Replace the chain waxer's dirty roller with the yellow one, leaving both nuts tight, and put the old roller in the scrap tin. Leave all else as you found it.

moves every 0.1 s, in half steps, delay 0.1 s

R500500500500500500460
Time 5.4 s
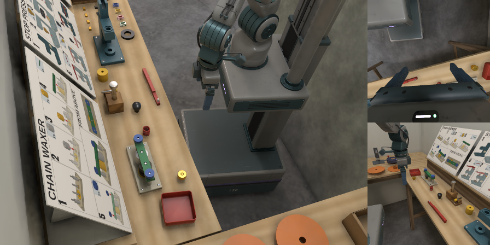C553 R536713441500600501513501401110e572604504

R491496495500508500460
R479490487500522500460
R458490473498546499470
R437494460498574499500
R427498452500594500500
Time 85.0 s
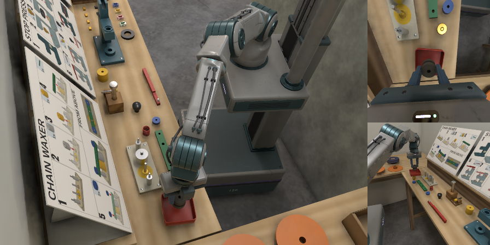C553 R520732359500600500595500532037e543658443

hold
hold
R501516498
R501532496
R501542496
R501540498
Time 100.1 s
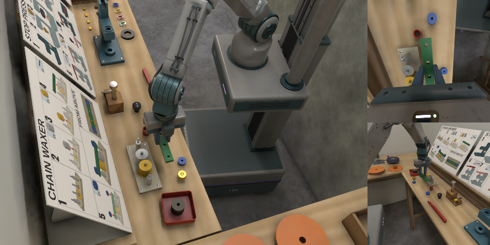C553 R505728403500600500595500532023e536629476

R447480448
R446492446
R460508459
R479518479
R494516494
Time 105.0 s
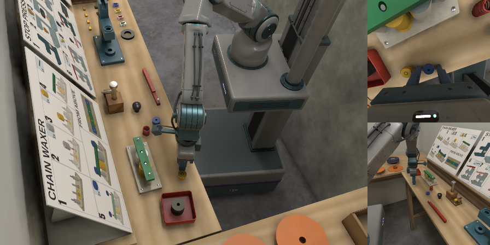C553 R524748398500600500498500600041e528639471

hold
R500498500
hold
hold
R500500500500500500460
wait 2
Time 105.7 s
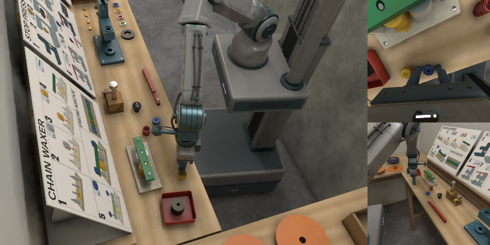C553 R524748398500600500498500600027e528639471

hold
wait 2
R500482500500494500500
R500462500500486500500
R497442497500472500500
R490436493500460500500
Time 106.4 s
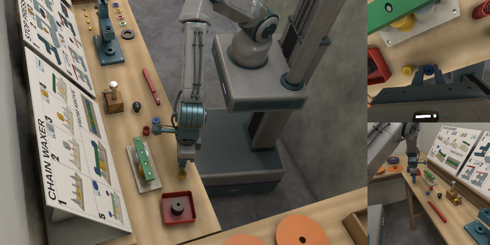C553 R523743398500600500491500600025e528637473

R480436483500448500500
R470444476500440500500
R458454466500430500500
R448462457500424500500
R439472448500418500500
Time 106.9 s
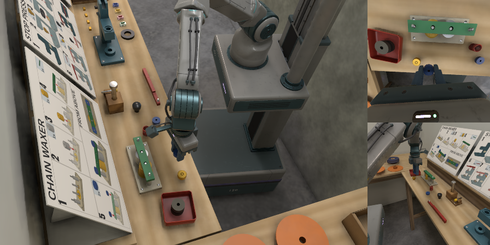C553 R517729393500600500448500585025e525639475

R433482440500416500500
R432494444499426502500
R442502451499444502500
R463512470499466502500
R484520485500484500500
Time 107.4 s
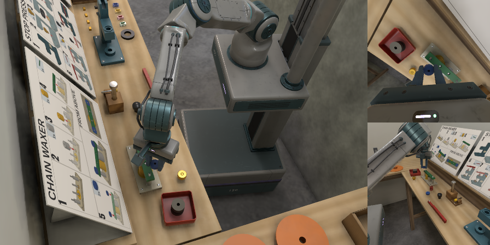C553 R500725378500600501405500533025e520657462

R495516496e494518498
hold
hold
hold
R500506500
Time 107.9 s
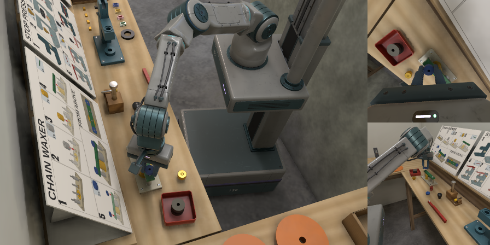C553 R499728377500600500404500529025e520659462

R500512500
R500514500
R500514500
R500516500
R499516502500498500500
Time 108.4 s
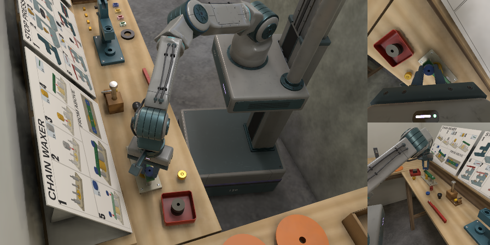C553 R499731377500600500404500529025e519661461

R499506502
R499506502500500500500
hold
hold
R499506502500546500500
R499506502500592500500
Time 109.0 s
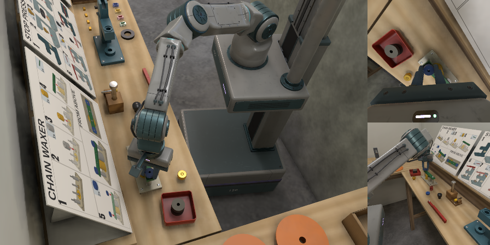C553 R499731377501600500408501539025e519660462

R499506502502614501500
R499504502502616501500
R499504502500616500500
R499504502500616500500
R499504502501618498500e511492493
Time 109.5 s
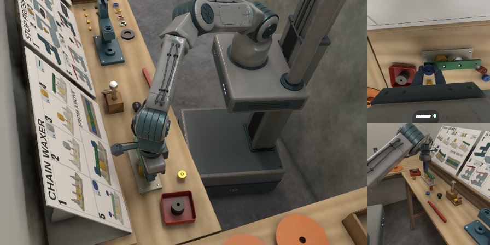C553 R499732377500600500475500597025e523657460

R499504502501618498500
R499504502501616498500
R499504502501616498500
R499504502501618498500
R499504502501618498500
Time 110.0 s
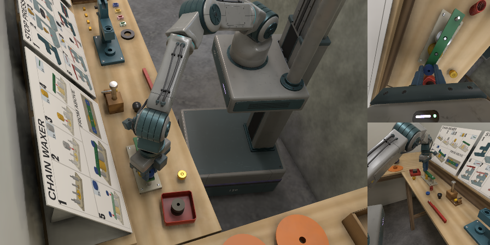C553 R499732377500600500570500571025e527653459

R499504502501616498500
R499504502501616498500
R498504501501618498500
R498504501501618498500
R498504501501616498500
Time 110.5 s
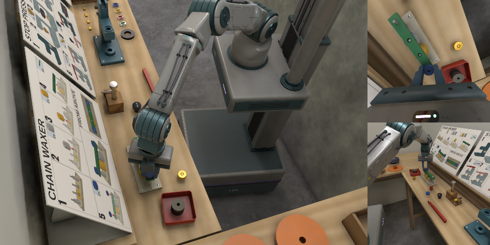C553 R499732377500600500597500475025e532650456

R498504501501616498500e512496493
R498504501501618498500
R498504501499618498500
R498504501499616498500
R498504501499616498500
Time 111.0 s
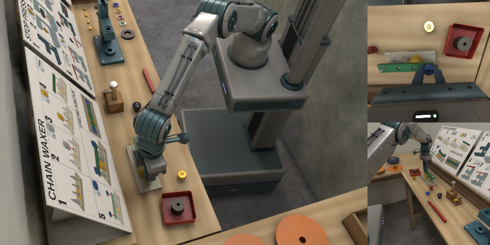C553 R499732377500600500519500402025e538649452

R498504501501618498500
R498504501501618498500
R498504501500616500500
R497504503500616500500
R497504503501618498500
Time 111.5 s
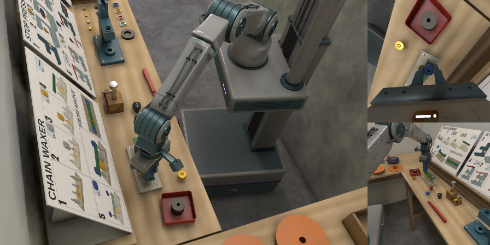C553 R499732377500600500425500434025e543648449

R497504503501618498500
R499504504501616498500
R499504504501612498500
R499504504501590498500
R499504504501562498500
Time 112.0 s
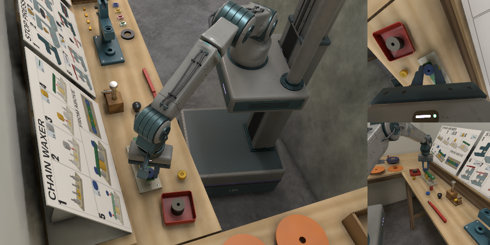C553 R498732377500600500403500523025e548648446

R499504504501548498500
R499504504501546498500
R499506504501544498500e527512479
R499506504501532498500e533514475
R499504504
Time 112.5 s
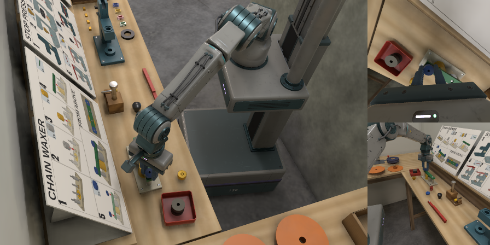C553 R498732377500600500418500557025e553650442

hold
hold
R499504504501502498511
hold
hold
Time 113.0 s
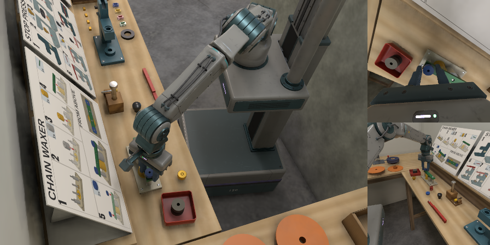C553 R498732378500600500419500559036e554650442

hold
R500500500500486500500
R500500500499444502500
R500498500499406502500
R500498500499388502500
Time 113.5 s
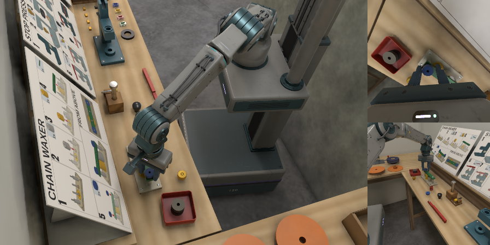C553 R498732378500600500407500537036e553650443

R500498500500386500500
R500498500500384500500
R500498500500384500500
R500498500499386502500
R500500500499386502500
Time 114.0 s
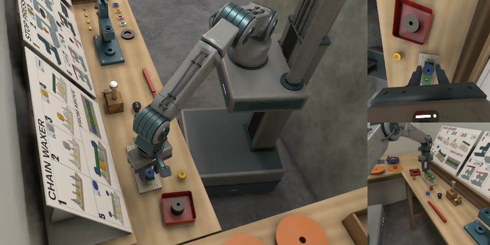C553 R498732377500600500421500439036e548648446

R499500502500386500500
R500500500500384500500
R500500500500384500500
R502498501500386500500
R500500500500386500500
